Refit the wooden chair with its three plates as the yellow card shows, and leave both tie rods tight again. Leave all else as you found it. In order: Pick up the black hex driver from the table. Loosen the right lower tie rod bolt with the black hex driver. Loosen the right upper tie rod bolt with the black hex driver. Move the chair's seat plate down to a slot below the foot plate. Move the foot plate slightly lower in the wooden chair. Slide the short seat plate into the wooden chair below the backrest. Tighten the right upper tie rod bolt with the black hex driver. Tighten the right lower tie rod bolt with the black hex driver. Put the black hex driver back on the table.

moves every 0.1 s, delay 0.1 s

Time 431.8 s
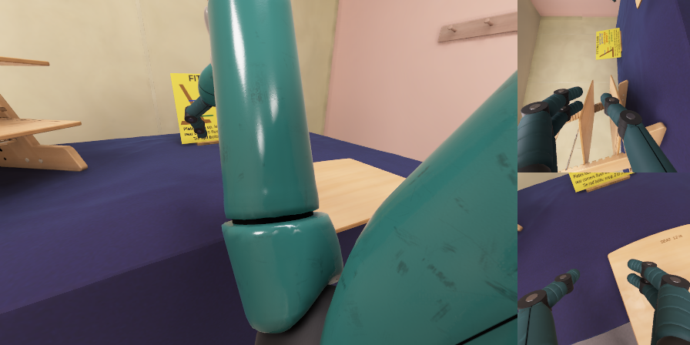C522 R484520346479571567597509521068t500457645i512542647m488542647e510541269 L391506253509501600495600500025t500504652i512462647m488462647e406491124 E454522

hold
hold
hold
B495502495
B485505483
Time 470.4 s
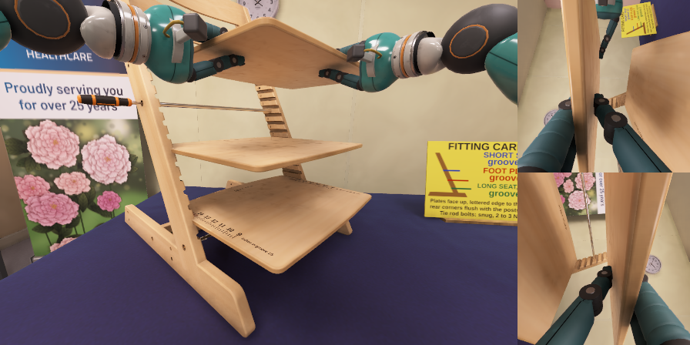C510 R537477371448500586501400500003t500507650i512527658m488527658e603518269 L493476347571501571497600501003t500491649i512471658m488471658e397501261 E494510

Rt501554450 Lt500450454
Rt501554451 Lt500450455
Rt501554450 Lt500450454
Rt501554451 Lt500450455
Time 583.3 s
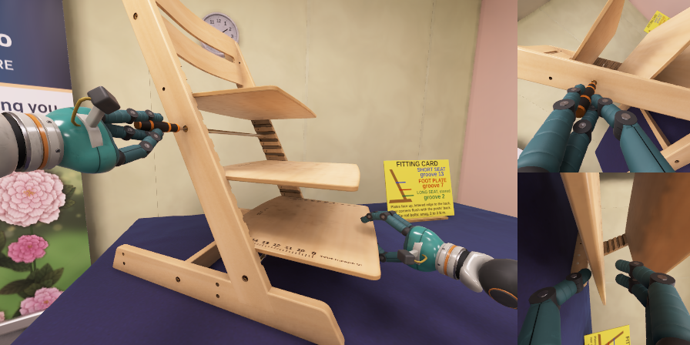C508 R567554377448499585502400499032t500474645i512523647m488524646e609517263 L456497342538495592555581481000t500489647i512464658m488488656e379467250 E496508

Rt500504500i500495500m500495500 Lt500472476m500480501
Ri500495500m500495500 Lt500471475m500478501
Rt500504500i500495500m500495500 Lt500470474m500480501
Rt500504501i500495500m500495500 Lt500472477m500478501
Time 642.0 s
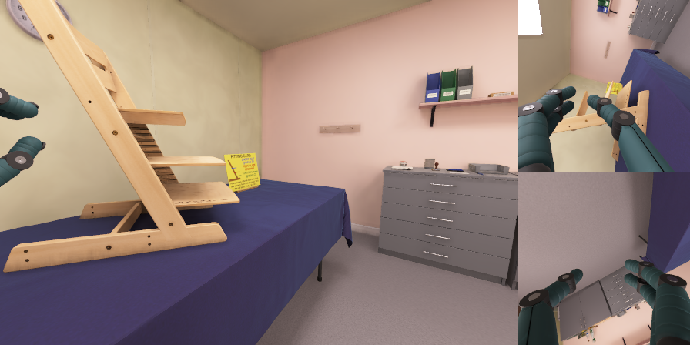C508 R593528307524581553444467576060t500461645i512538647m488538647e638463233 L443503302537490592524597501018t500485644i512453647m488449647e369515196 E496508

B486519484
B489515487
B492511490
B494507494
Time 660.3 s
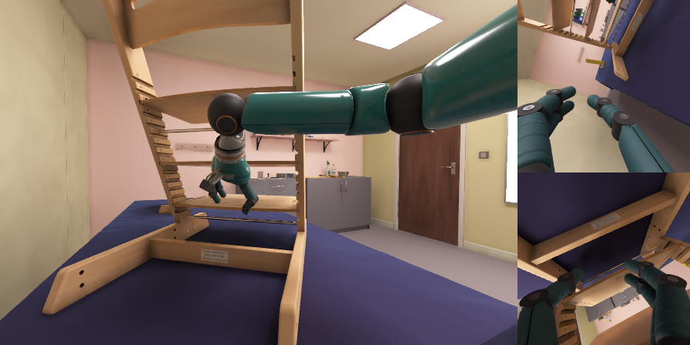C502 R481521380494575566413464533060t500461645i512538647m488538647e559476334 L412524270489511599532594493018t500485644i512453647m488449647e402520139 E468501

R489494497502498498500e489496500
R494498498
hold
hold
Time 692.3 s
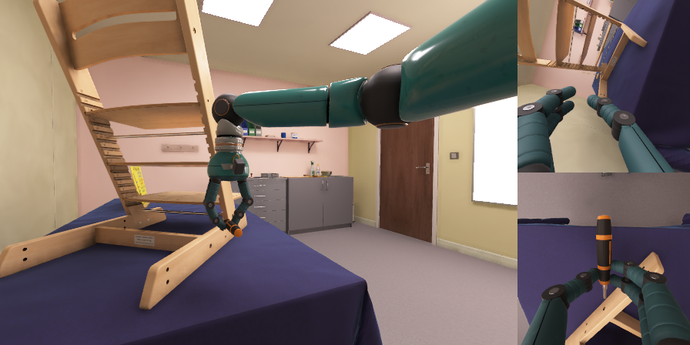C502 R483529363500600500410500456011t500487645i512516647m488514647e552473334 L412524270489510599532594494018t500485644i512453647m488449647e402520139 E468501

B494476508
B493473509
B493471510
B493469511
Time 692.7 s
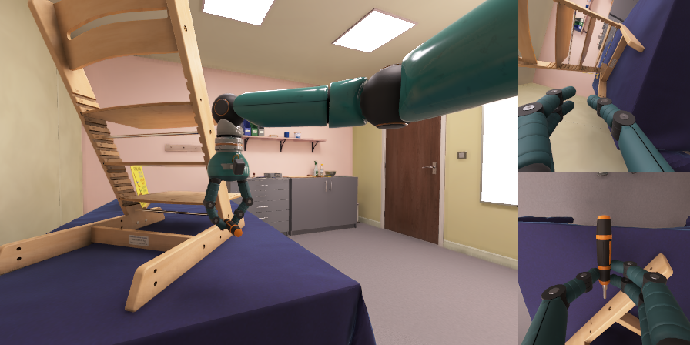C502 R483529363500600500410500456011t500487645i512516647m488514647e552473334 L412524270489510599532594493018t500485644i512453647m488449647e402520139 E468501

B492467512
B491465513
B491464513
B491463513
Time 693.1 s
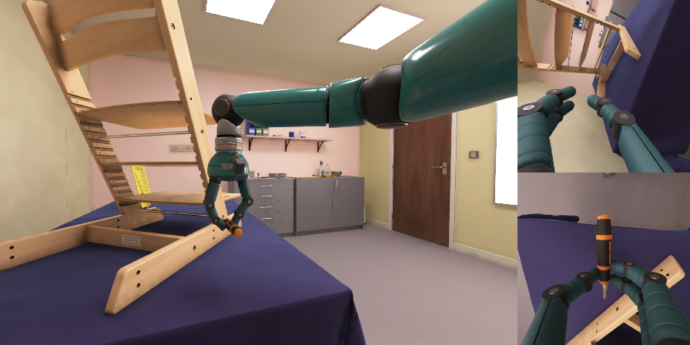C502 R483529363500600500410500456011t500487645i512516647m488514647e552473334 L412524270489510599533594493018t500485644i512453647m488449647e402520139 E468501

B491462513
B491461514
B491461514
B491461514
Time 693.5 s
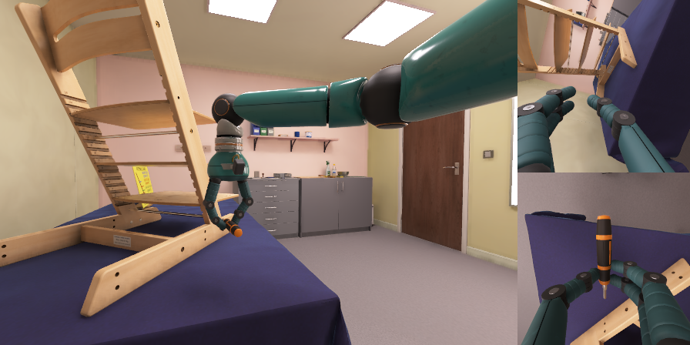C502 R483529363500600500410500456011t500487645i512516647m488514647e552473334 L412524270489510599532594494018t500485644i512453647m488449647e402520139 E468501

B491461513
B491462513
B491463513
B491464513
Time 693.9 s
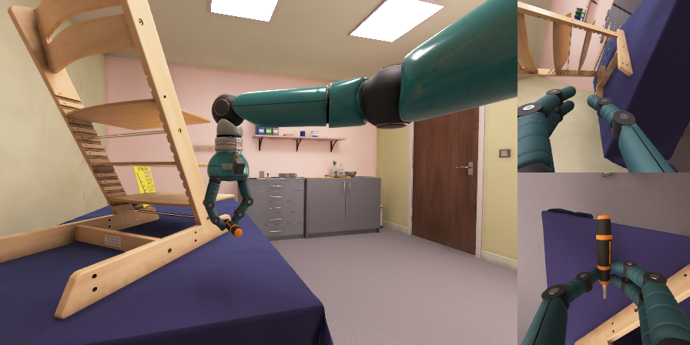C502 R483529363500600500410500456011t500487645i512516647m488514647e552473334 L412524270489510599532594494018t500485644i512453647m488449647e402520139 E468501

B491465513
B492466512
B493468511
B493470511
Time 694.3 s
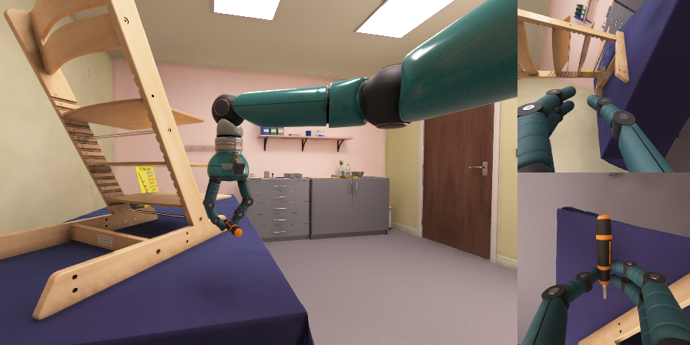C502 R483529363500600500410500456011t500487645i512516647m488514647e552473334 L412524270489510599532594494018t500485644i512453647m488449647e402520139 E468501

R499500500 B493473510
B494475509
B495478508
B495480507
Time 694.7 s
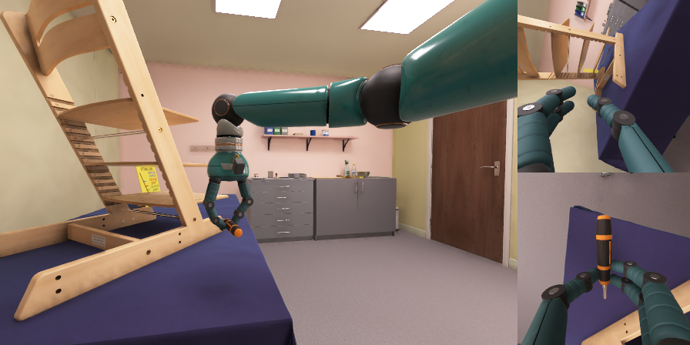C502 R483529363500600500410500456011t500487645i512516647m488514647e552473334 L412524270489510599532594494018t500485644i512453647m488449647e402520139 E468501

B496483506
B497486505
B497490504
B498493502
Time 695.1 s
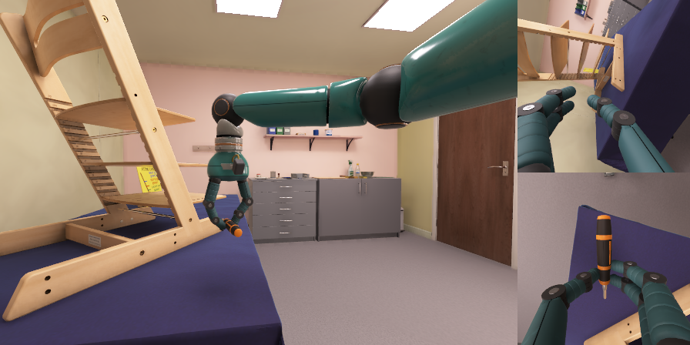C502 R483529363500600500410500455011t500487645i512516647m488514647e551473334 L412524270489510599532594494018t500485644i512453647m488449647e402520139 E468501

B499496501
hold
B500497502
B501494503
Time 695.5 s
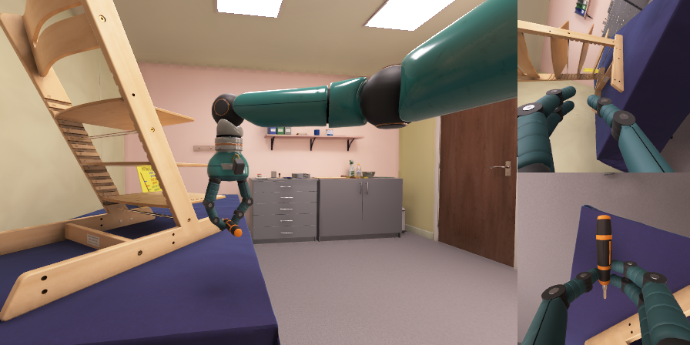C502 R483529363500600500410500455011t500487645i512516647m488514647e552473334 L412524270489511599532594493018t500485644i512453647m488449647e402520139 E468501

B501491505
B501487506
B502483508
B503481510
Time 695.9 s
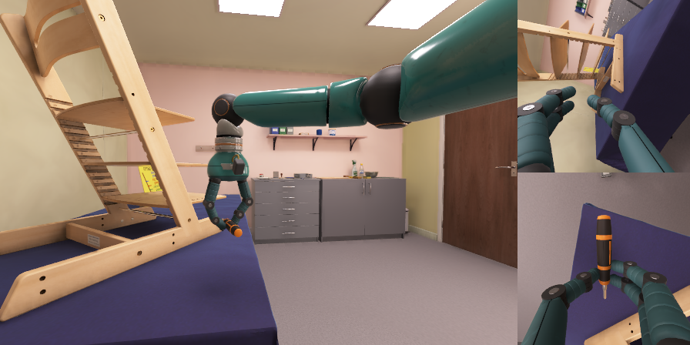C502 R483529363500600500410500456011t500487645i512516647m488514647e552473334 L412524270489510599533594494018t500485644i512453647m488449647e402520139 E468501

B503478512
B503475513
B503473514
B504470515
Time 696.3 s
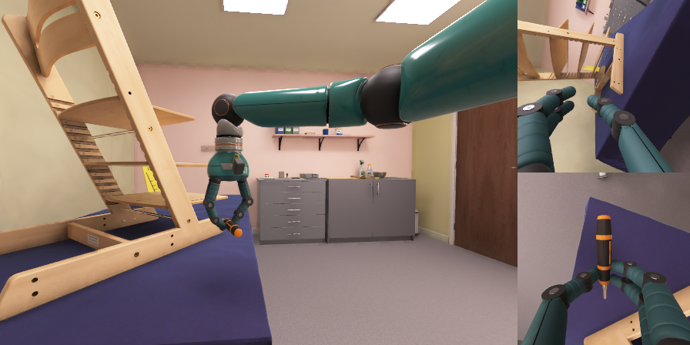C502 R483529363500600500410500456011t500487645i512516647m488514647e552473334 L412524270489510599533594494018t500485644i512453647m488449647e402520139 E468501

B504468517
B504466518
B505465518
B505464519
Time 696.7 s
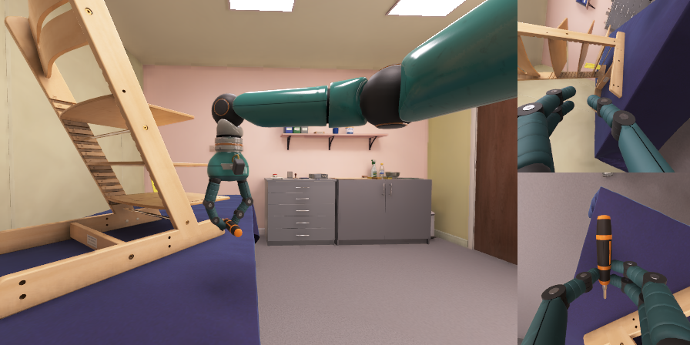C502 R483529363500600500410500456011t500487645i512516647m488514647e552473334 L412524270489511599532594493018t500485644i512453647m488449647e402520139 E468501

B505463519
B505462520
B505461520
B505461520
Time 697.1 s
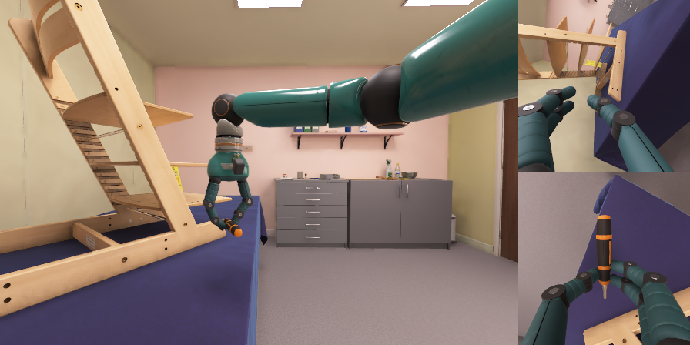C502 R483529363500600500410500456011t500487645i512516647m488514647e552473334 L412524270489510599532594494018t500485644i512453647m488449647e402520139 E468501

B505462520
B505462520
B505463519
B505464518
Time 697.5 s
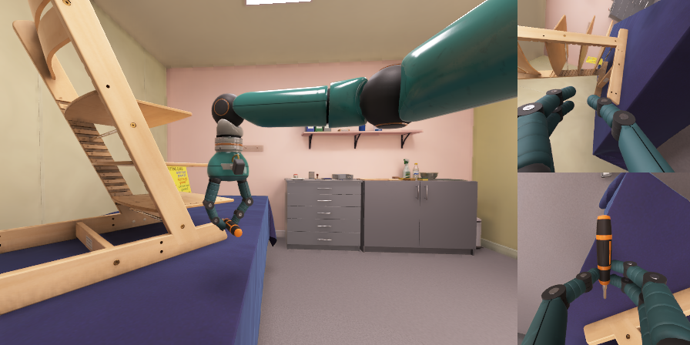C502 R483529363500600500410500456011t500487645i512516647m488514647e552473334 L412524270489510599532594494018t500485644i512453647m488449647e402520139 E468501

B505466518
B504468517
B504469516
B504471515
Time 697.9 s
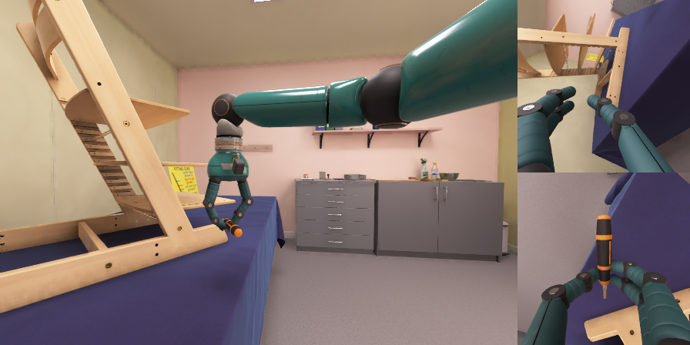C502 R483530363500600500410500456011t500487645i512516647m488514647e552473334 L412524270489511599532594493018t500485644i512453647m488449647e402520139 E468501

B503474514
B503477512
B503480510
B502483509
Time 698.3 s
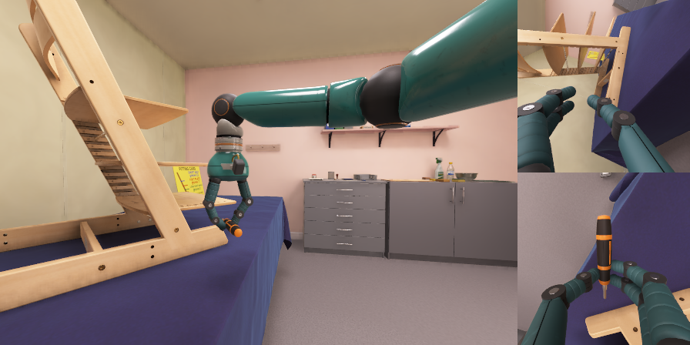C502 R483530363500600500410500456011t500487645i512516647m488514647e551473334 L412524270489511599532594493018t500485644i512453647m488449647e402520139 E468501

B502486508
B501489506
B501492504
hold
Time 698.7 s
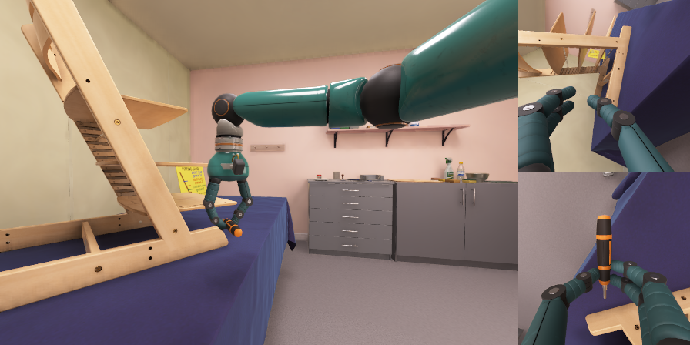C502 R483529363500600500410500455011t500487645i512516647m488514647e552473334 L412524270489511599532594493018t500485644i512453647m488449647e402520139 E468501

hold
hold
hold
hold
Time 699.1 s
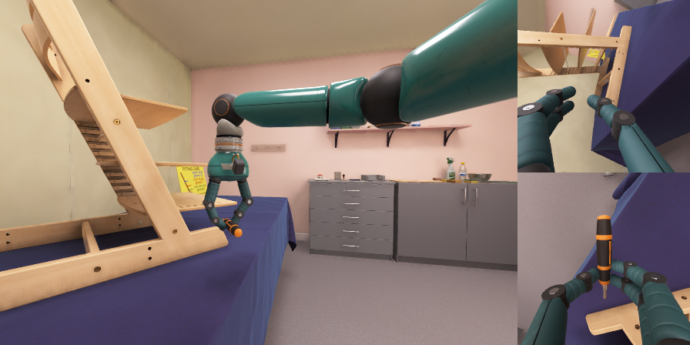C502 R483529363500600500410500456011t500487645i512516647m488514647e552473334 L412524270489510599532594494018t500485644i512453647m488449647e402520139 E468501

hold
hold
hold
E507501
E529504
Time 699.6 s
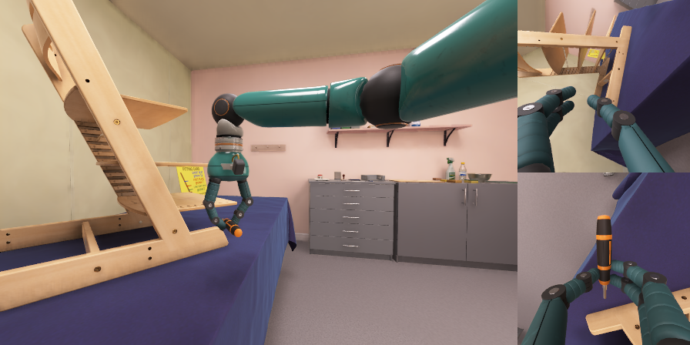C502 R483529363500600500410500456011t500487645i512516647m488514647e552473334 L412524270489510599532594493018t500485644i512453647m488449647e402520139 E468501

E557508
E576511
E573510
E550507
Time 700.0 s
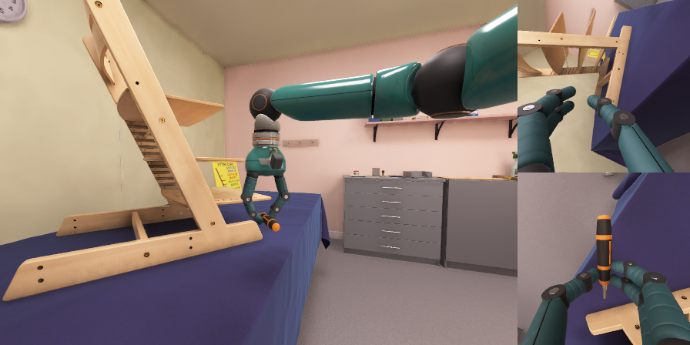C503 R509529364500600500404500473011t500487645i512516647m488514647e571472322 L422523286508511599531594487018t500485644i512453647m488449647e387519159 E479503

hold
hold
hold
hold
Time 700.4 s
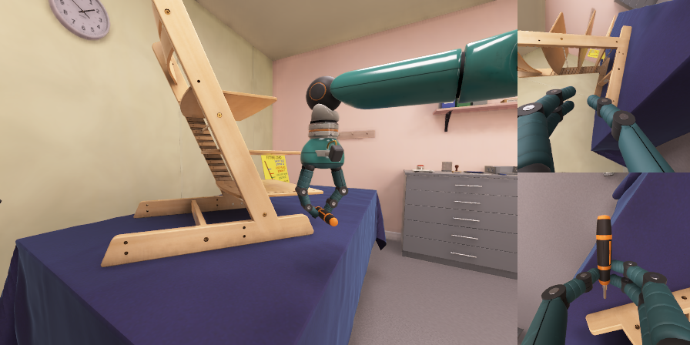C505 R532528360500600500400500490011t500487645i512516647m488514647e586472308 L433523298525511596528594482018t500485644i512453647m488449647e377519179 E489504

hold
hold
R498498499500502503500
R495495499500504506500
R491492497500507510500
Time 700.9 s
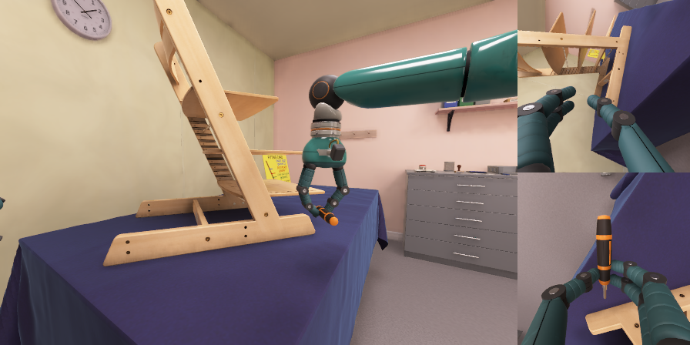C505 R532528360497600500400497493011t500487645i512516647m488514647e587472308 L433523299525510596528594482018t500485644i512453647m488449647e377519180 E489504

R487489496500511515500
R484486495501513519500
R481485494502515522500
R480484494504516523500
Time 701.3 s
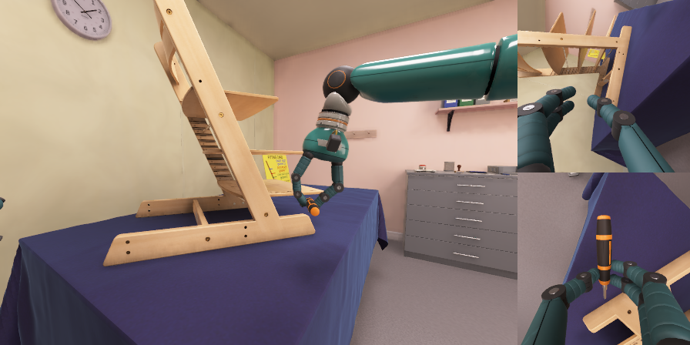C505 R525523358474596503404473509011t500487645i512516647m488514647e593473305 L433523299525510596528594482018t500485644i512453647m488449647e377519180 E489504

R480484493505516523500
R480485493506516522500
R480485493507516522500
R479485493509515521500e523502483
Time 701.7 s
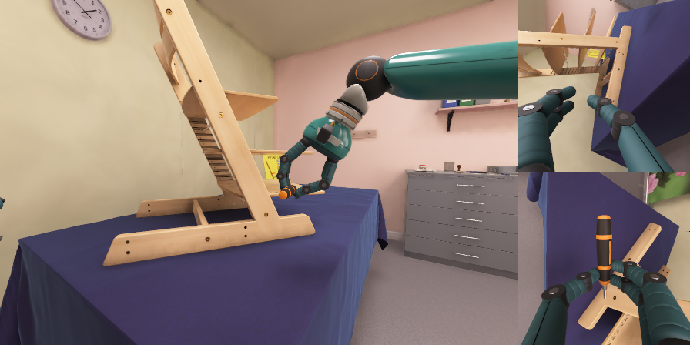C505 R515516356446581521423442527011t500487645i512516647m488514647e605476299 L433523299525510596528594482018t500485644i512453647m488449647e377519180 E489504

R479486493510515520500
R481487493509514519500
R484489494508512516500
R488492496506508511500
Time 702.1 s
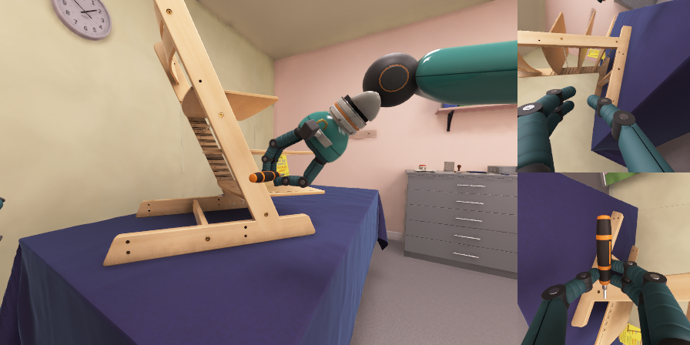C505 R506509353433559544450419532011t500487645i512516647m488514647e612477293 L433523299525510596528594482018t500485644i512453647m488449647e377518180 E489504

R492495497504505507500
R496498499502503504500
hold
hold
